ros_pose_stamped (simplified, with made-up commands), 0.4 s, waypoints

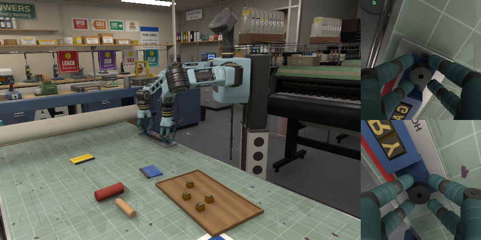R 542 -113 37, 0 0 -100, 97 24 0, 16, tips 18 -16 131, 19 16 131, -19 16 131, -19 -16 131. L 389 80 38, 0 0 -100, 45 89 0, 16, tips 18 16 131, 19 -17 131, -19 -16 131, -19 16 131. Base. Camera 318 1441 514, 0 -97 -26, -100 1 -3
right_pose: {position: {x: 0.5417, y: -0.1131, z: 0.0373}, orientation: {x: 0.617, y: 0.787, z: 0.000, w: 0.001}}
right_gripper: {position: 0.0161}
right_thumb: {thumb_x: 0.0183, thumb_y: -0.0163, thumb_z: 0.1311}
right_index: {index_x: 0.0186, index_y: 0.0160, index_z: 0.1311}
right_middle: {middle_x: -0.0186, middle_y: 0.0164, middle_z: 0.1312}
right_ring: {ring_x: -0.0186, ring_y: -0.0161, ring_z: 0.1310}
left_pose: {position: {x: 0.3888, y: 0.0799, z: 0.0376}, orientation: {x: 0.233, y: 0.972, z: 0.002, w: 0.001}}
left_gripper: {position: 0.0164}
left_thumb: {thumb_x: 0.0184, thumb_y: 0.0161, thumb_z: 0.1310}
left_index: {index_x: 0.0186, index_y: -0.0165, index_z: 0.1309}
left_middle: {middle_x: -0.0186, middle_y: -0.0163, middle_z: 0.1310}
left_ring: {ring_x: -0.0186, ring_y: 0.0164, ring_z: 0.1311}
base: {forward: 0.0000, left: 0.0000, turn_left: 0.000}

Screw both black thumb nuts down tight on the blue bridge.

right_pose: {position: {x: 0.5416, y: -0.1132, z: 0.0367}, orientation: {x: 0.152, y: 0.988, z: 0.000, w: 0.001}}
right_gripper: {position: 0.0160}
right_thumb: {thumb_x: 0.0186, thumb_y: -0.0156, thumb_z: 0.1310}
right_index: {index_x: 0.0186, index_y: 0.0165, index_z: 0.1310}
right_middle: {middle_x: -0.0186, middle_y: 0.0157, middle_z: 0.1313}
right_ring: {ring_x: -0.0186, ring_y: -0.0160, ring_z: 0.1310}
left_pose: {position: {x: 0.3884, y: 0.0798, z: 0.0382}, orientation: {x: -0.269, y: 0.963, z: 0.002, w: -0.001}}
left_gripper: {position: 0.0162}
left_thumb: {thumb_x: 0.0183, thumb_y: 0.0168, thumb_z: 0.1308}
left_index: {index_x: 0.0186, index_y: -0.0168, index_z: 0.1305}
left_middle: {middle_x: -0.0186, middle_y: -0.0162, middle_z: 0.1310}
left_ring: {ring_x: -0.0186, ring_y: 0.0162, ring_z: 0.1311}
base: {forward: 0.0000, left: -0.0001, turn_left: 0.000}
